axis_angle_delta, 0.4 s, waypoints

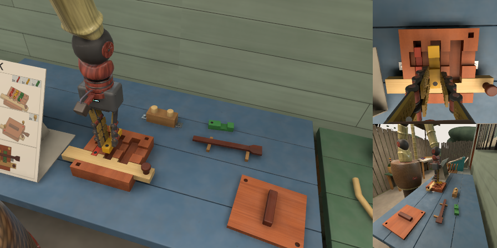R 480 99 889, 1 1 -100, 42 -91 0, 20. Camera 160 -390 1450, 61 44 -66, 63 -77 7

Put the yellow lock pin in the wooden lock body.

position: -0.3 -0.3 -0.8; rotation: -0.17 -0.06 -0.98 1.7; gripper: 0.9
